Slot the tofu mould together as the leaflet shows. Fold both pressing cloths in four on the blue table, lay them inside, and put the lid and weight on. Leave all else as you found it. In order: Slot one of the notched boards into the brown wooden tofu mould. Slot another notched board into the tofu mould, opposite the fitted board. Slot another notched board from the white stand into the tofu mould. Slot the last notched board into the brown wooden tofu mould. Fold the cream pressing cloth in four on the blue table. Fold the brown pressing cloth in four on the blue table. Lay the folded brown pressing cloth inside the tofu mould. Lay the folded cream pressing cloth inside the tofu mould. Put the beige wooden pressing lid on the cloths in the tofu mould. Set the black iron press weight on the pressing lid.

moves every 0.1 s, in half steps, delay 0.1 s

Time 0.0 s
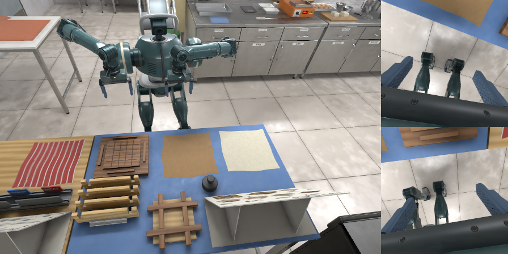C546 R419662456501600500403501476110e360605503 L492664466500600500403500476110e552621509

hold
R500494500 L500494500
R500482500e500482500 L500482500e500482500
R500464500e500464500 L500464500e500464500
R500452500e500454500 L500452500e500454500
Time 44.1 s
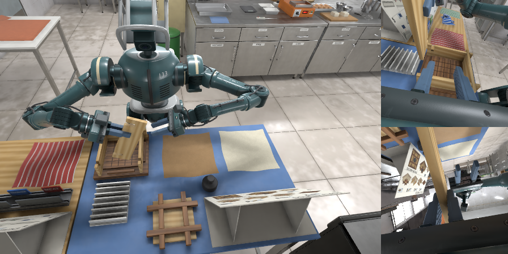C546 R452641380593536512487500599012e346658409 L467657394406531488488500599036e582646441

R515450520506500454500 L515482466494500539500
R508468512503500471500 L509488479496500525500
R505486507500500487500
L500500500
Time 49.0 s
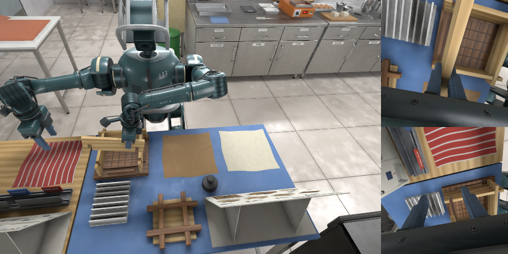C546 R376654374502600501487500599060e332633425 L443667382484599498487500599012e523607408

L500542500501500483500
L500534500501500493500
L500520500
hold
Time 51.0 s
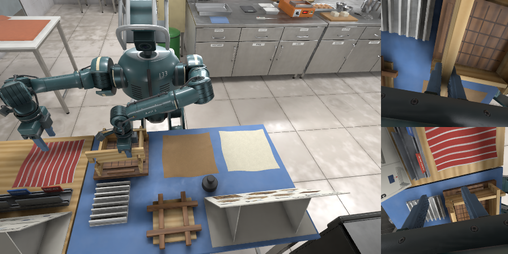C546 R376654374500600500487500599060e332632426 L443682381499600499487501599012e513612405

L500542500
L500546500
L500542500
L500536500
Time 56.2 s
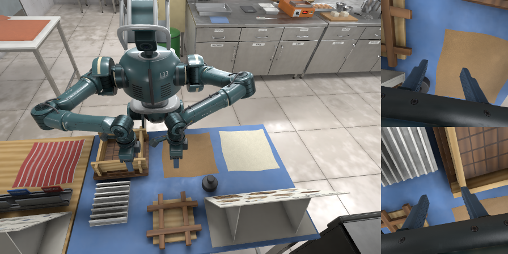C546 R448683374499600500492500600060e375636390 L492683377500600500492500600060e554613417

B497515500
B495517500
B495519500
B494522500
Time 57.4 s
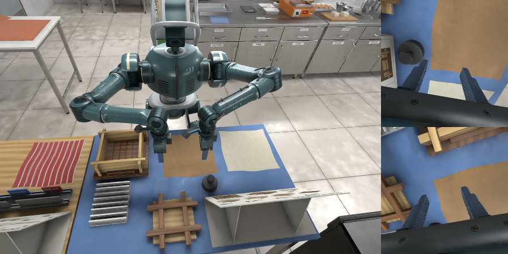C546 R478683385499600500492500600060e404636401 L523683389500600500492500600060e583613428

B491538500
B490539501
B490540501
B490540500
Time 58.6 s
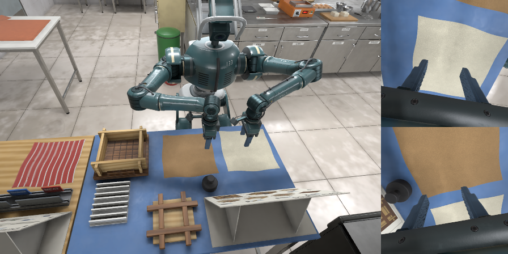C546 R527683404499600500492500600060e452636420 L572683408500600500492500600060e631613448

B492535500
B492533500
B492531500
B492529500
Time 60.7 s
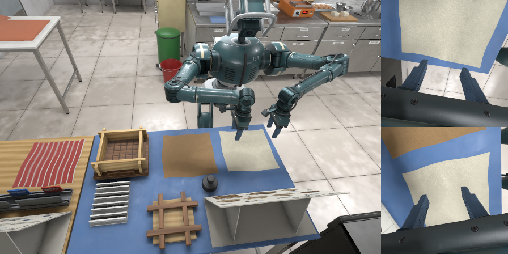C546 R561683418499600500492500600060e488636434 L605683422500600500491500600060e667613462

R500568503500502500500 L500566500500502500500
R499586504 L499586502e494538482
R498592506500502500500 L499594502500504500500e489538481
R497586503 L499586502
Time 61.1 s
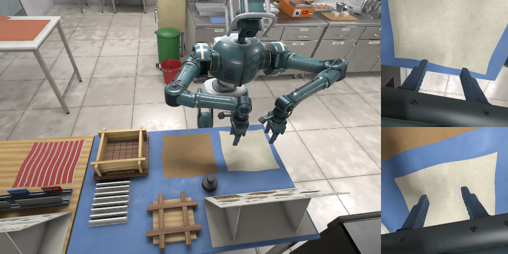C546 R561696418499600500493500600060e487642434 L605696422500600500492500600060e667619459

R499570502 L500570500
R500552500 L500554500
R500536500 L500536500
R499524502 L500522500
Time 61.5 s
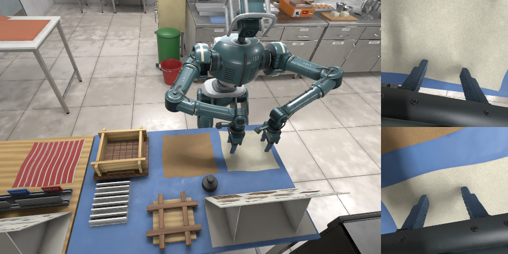C546 R560712419499600500493500600060e487650435 L605712422500600500494500600060e665627456

R500512500 L500512500
R500508500 L500510500
R500510500500502500500
hold
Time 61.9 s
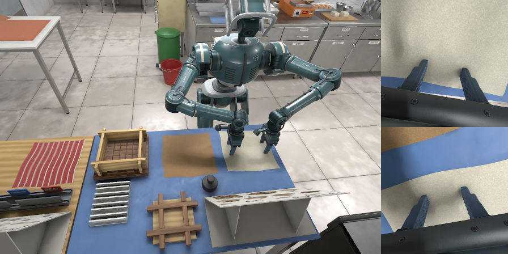C546 R560714419500600500493500600060e488651435 L605714422500600500494500600060e664628456

hold
R500508500500500500500 L500508500502500501500
R500506500502500501490 L500506500502500501490
R500506500502500501490 L500506500503500500490
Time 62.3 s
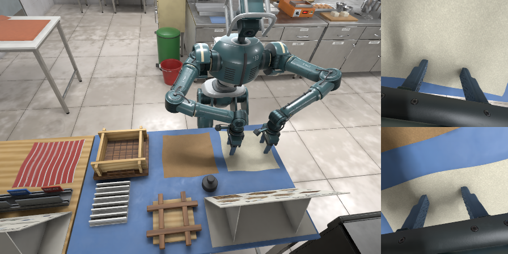C546 R560714419500600501494499600060e487651435 L605714422500600500494500600060e665629456

R499506502502500501490 L502506501501500498490
R499506504503500500490 L500506503503500500490
R499506502502500501490 L500506503502500501490
R499506502502500501490 L502506501502500501490
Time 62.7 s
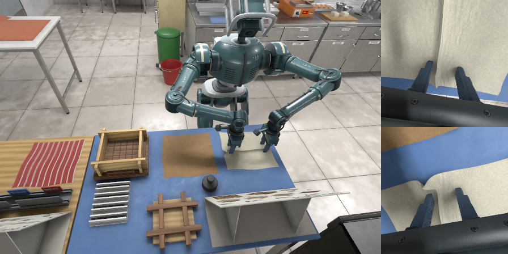C546 R560714419500600501494499600038e487651435 L605714422500600500494500600040e664629456

R499506502502500501490 L502506501503500500490
R499506502503500500490 L502506501501500498490
R499506502502500501490 L500506503501500498490
R499506502502500501490 L500506503502500501490
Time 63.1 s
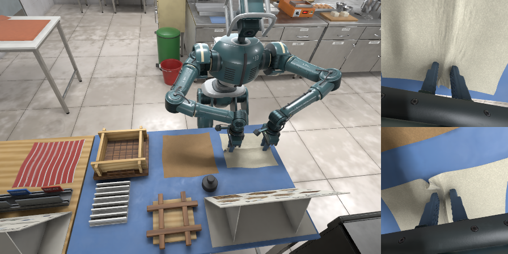C546 R560714419500600501494499600018e487651435 L605714422500600500494500600020e664629456

R499506502502500501491 L502506501502500501490
R499506502500500500495 L502506501503500500494
L502506501501500498495
hold
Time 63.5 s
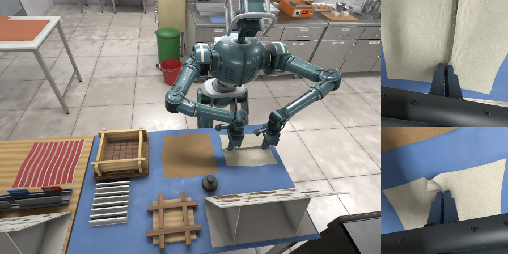C546 R560714419500600500494500600003e487651435 L605714421500600500494500600003e665629456

hold
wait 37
R499490507 L501490508
R499470514 L500472516e508476509
R498442522500500500495 L500444523e513460516
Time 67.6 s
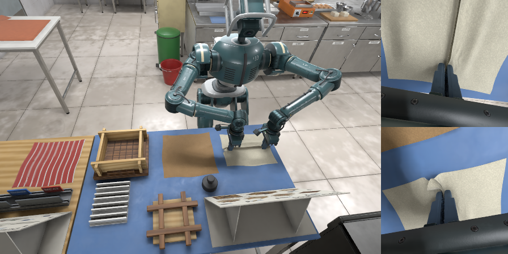C546 R560714420500600501494499600003e487651435 L605714422500600500494500600003e665628456

R497424529 L499424530e517454521
R498418532 L499416530e517454524
R499418533 L499420530e516458525
R499428527500500500500 L499430527e512464523
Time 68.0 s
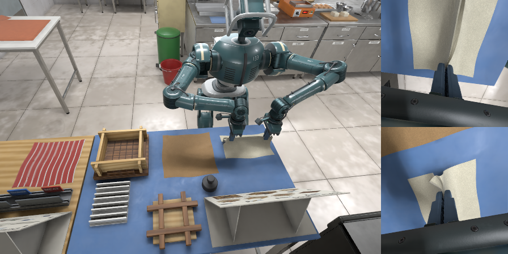C546 R560699425500600500494500600002e485644435 L605699428500600500494500600003e668619460

R498440522 L500440523e509468520
R498462512 L500462513e506480512
R500482503 L500484503
R501500493 L501500493
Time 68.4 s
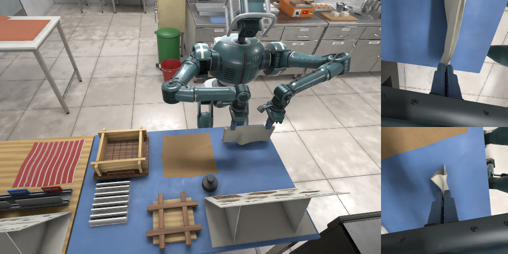C546 R560686430500600500493500600002e485638435 L605686433500600500494500600003e670613464

R500510484 L501510486
R501524473 L503524471
R503536461 L503536458
R503544451 L503544451
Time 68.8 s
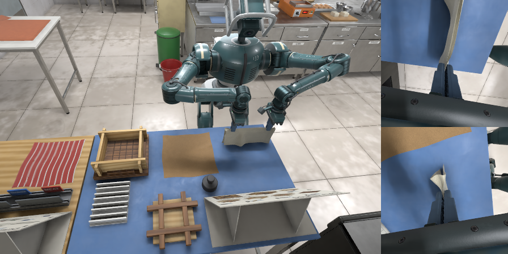C546 R560688427500600501494499600002e485639435 L605688429500600500494500600003e669614463

R503546446 L501546447
R503548446 L503546446
R503546446 L503546448e476526478
R501546447 L504548447
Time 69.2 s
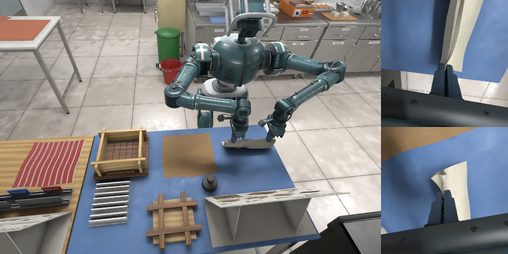C546 R561698416500600501494499600002e488643434 L605698418500600501494499600003e665621458

R503546446497500500500 L503548446
R504544444 L502544443
R504540444 L503538446
R501530454 L501530454
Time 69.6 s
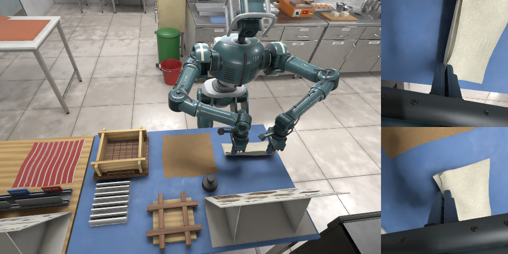C546 R561707404500600500494500600002e492648433 L606708407500600501494499600003e659628453

R501520467500500500528 L501522467497500500528
R501510483 L501510483
hold
hold
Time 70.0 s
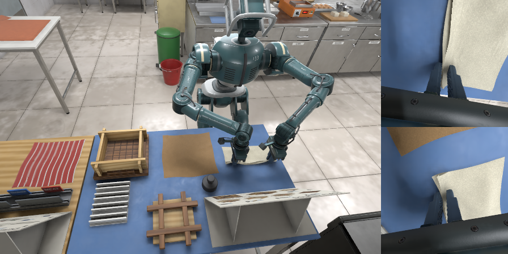C546 R562712397500600501494499600014e496650432 L607713400500600500494500600017e656633451

L500500500500500500500
hold
R501500498 L500500497
R500500490 L499498489
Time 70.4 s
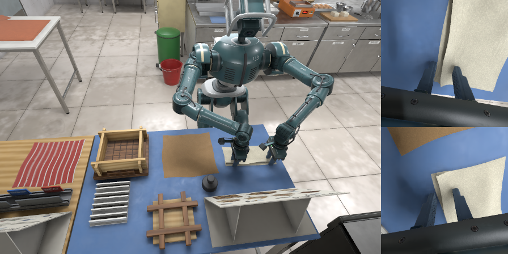C546 R562712397500600500494500600030e496650432 L607713399500600500494500600031e656633451

R501498480 L500498477
R502494466 L502494466e476500491
R504488460 L503484458
R501466467 L501458467500498500500
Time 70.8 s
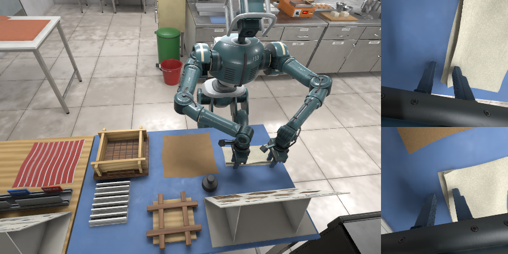C546 R562712392500600500494500600030e498650432 L607712395500600500494500600031e653634450

R494444485500500500530 L497438485500492500540
R471436507 L489440504498474499540
R446444526 L477458520500454500540
R425458540 L467472528500442500533e496468505
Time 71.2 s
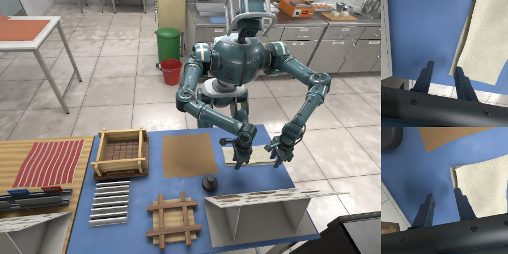C546 R560702389500600500493500600041e498645431 L606701391500600500485500599042e650630449

R414466549 L467478532500436500500e492466504
R406468553 L467480532500434500500
R406470553e406482550 L467480532500434500500e496486502
R406470553 L465480531500434500500e488472503
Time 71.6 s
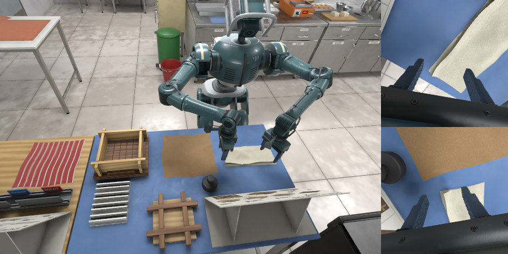C546 R542694398500600500494500600060e478641438 L599696397500600500443500582075e649623450

R405468555 L465480534500434500500e483464505
R405468555 L465480534500434500500e483468505
R410472551 L467482532502432501500e483472505
R429478541 L467480532502432501500
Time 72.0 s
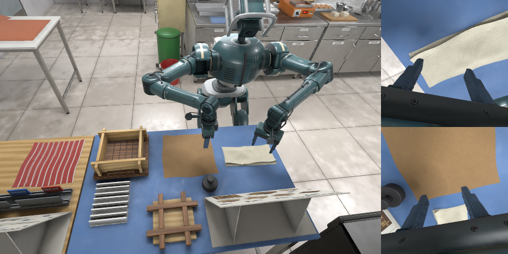C546 R522687410500600499494501600060e460638452 L591692404500600499411500546075e647617451

R450484527 L468480531500436500500
R475492516 L473484524500448500500
L481490518501462498500
R500500500 L491496508500480500500
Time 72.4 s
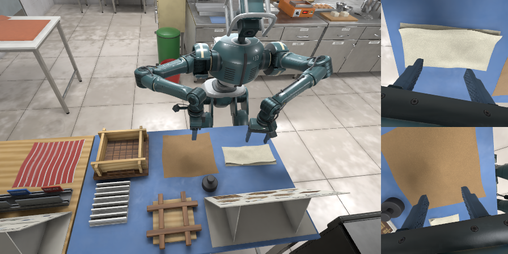C546 R511683416500600500494500600060e451638461 L585688411500600500400500503075e643611452

hold
L500500500
hold
L500502500
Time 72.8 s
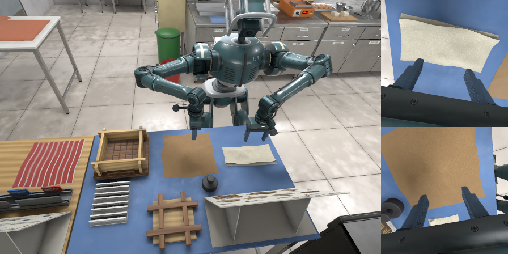C546 R511683416500600500494500600060e451638461 L583687412500600500400500494075e643611453

L501516498502498501500
L504534495
L505560494501496498500e489524488
L506578492501494498500
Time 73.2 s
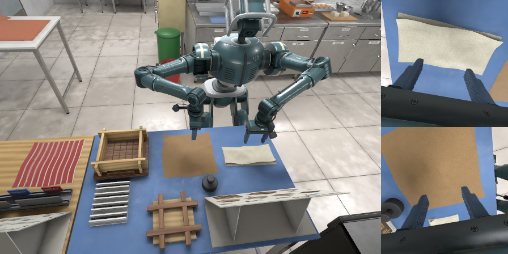C546 R511683416500600500494500600060e451638461 L584692411500600500400500493075e643613452

L505582494500494500500
L507574495499494502500
L504560498
L501544498
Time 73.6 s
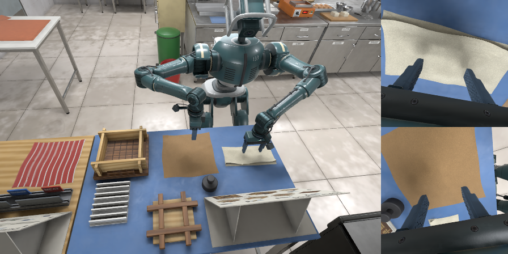C546 R511683416500600500494500600060e451638461 L585709410500600501401500488075e641621449

L500528497e491512495
L500518500
L500510500
L500508500
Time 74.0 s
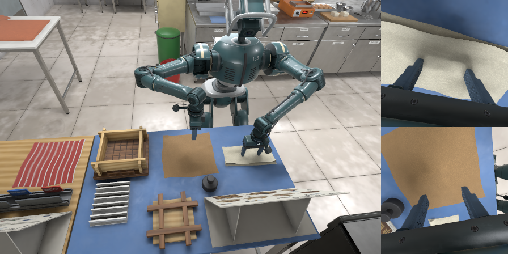C546 R511683416500600500494500600060e451638461 L585714410500600500401500488075e640624448

hold
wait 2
L502506501501500498492
hold
L502506501500500500492
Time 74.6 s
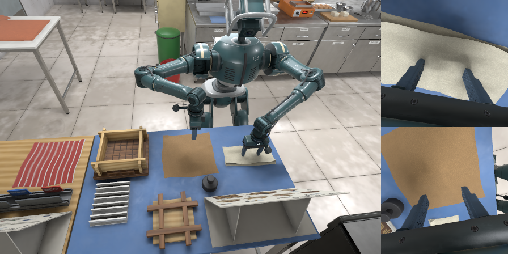C546 R511683416500600500494500600060e451638461 L585714409500600500401500488067e639624448

L502506501
L502506501501500498492
hold
L502506501502500501492
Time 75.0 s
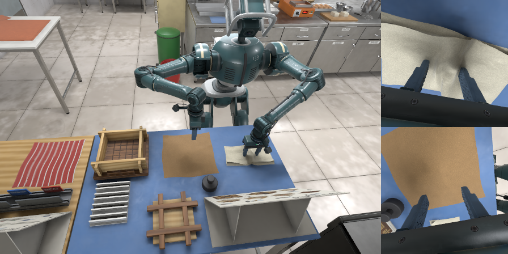C546 R511683416500600500494500600060e451638461 L585714409500600500401500488055e639624448

hold
L502506501501500498492
hold
L500506503500500500492
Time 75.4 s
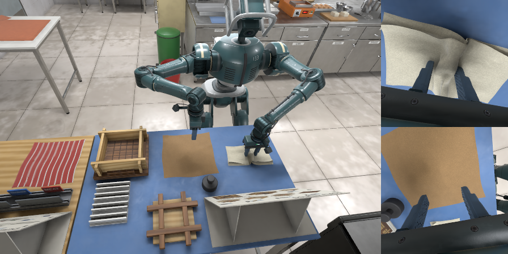C546 R511683416500600500494500600060e451638461 L585714409500600500401500488039e640625448

hold
L502506501500500500492
hold
L502506501503500500494
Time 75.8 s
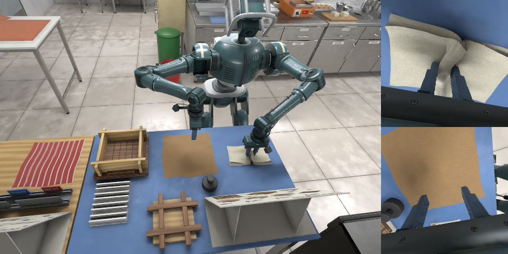C546 R511683416500600500494500600060e451638461 L585714409500600500401500488024e640624448

hold
hold
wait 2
L502500501
L502496501500500500492
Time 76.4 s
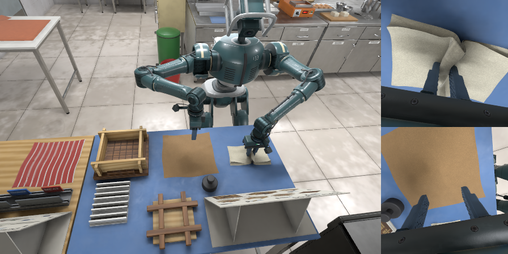C546 R511683416500600500494500600060e451638461 L585714409500600501401500488019e640625448

L500496500
hold
hold
hold
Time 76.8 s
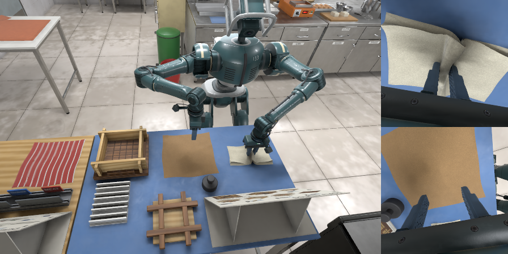C546 R511683416500600500494500600060e451638461 L585713410500600501401500488018e640624448

hold
L500498500500500500496
hold
L500500500500500500497
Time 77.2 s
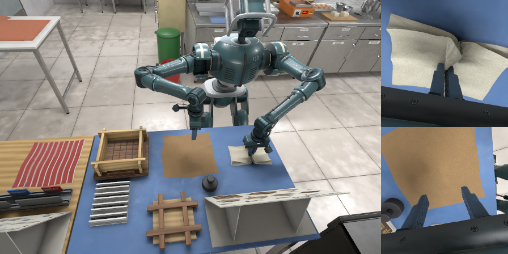C546 R511683416500600500494500600060e451638461 L585713410500600501401500488004e640624448

hold
hold
hold
L509486502
L520468503
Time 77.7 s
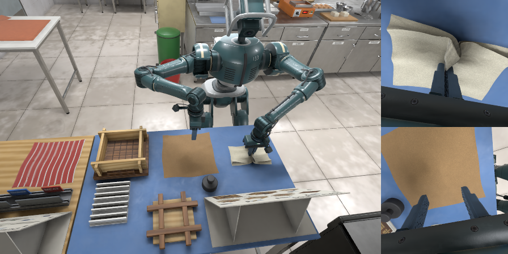C546 R511683416500600500494500600060e451638461 L585713410500600501401500488003e640624448

L536446503
L547432505e542454524
L552426506
L549426506
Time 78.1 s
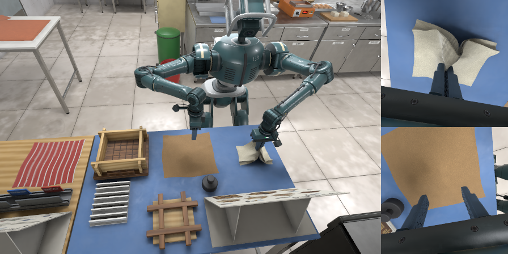C546 R511683416500600500494500600060e451638461 L593701410500600500401500488003e647617451

L545432505
L539440503
L526460503
L512478502
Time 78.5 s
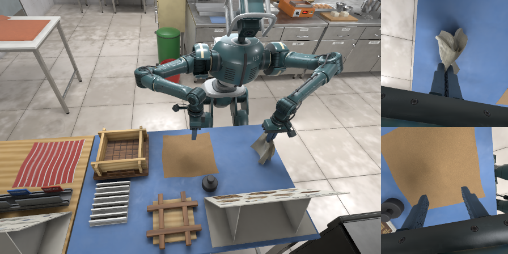C546 R511683416500600500494500600060e451638461 L602687412499600500401499488003e656610457

L500494500e494492501
L488506498
L474520497
L464534497
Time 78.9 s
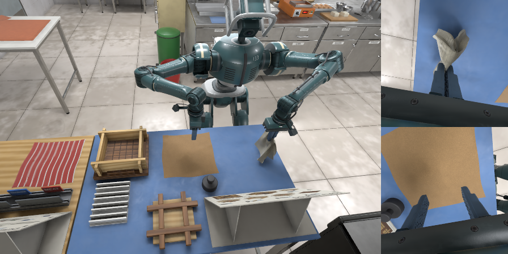C546 R511683416500600500494500600060e451638461 L601686412500600501401500488003e656609458

L454542494
L448546494
L445548495
L444546493e446524477
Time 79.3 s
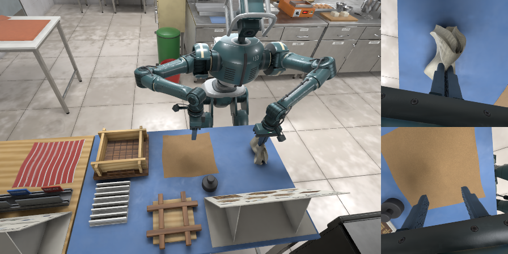C546 R511683416500600500494500600060e451638461 L592695410500600501401500488003e649613453

L444544493
L444544493
L444542493
L444538493
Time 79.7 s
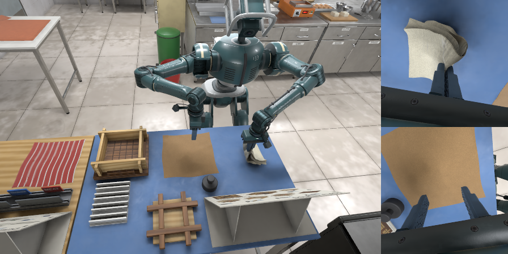C546 R511683416500600500494500600060e451638461 L579705409500600501401500488003e637620449

L453530495
L465522495500500500537
L481510498
hold
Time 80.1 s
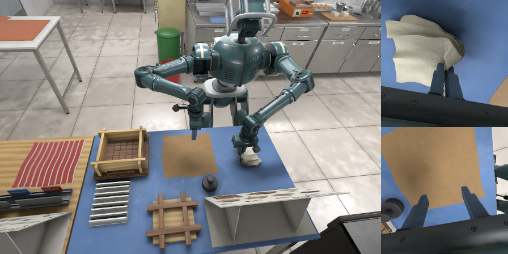C546 R511683416500600500494500600060e451638461 L570711408500600501401500488010e628626446

hold
hold
hold
L498500499
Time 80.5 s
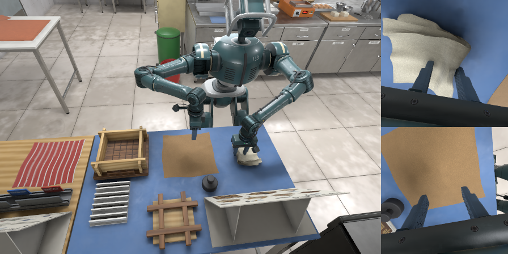C546 R511683416500600500494500600060e451638461 L570711408500600501401500488040e627627446

L488500498e486496502
L477498500
L465490495
L458480495500502500520
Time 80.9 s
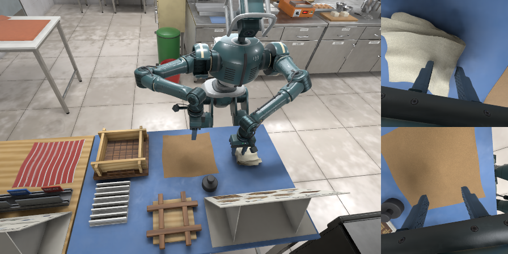C546 R510683416500600500494500600060e451638461 L567710408500600501401500488040e625626446

L471460497500506500500
L495442503500514500500
L525444510499532502500
L549460516499550502500e556464507
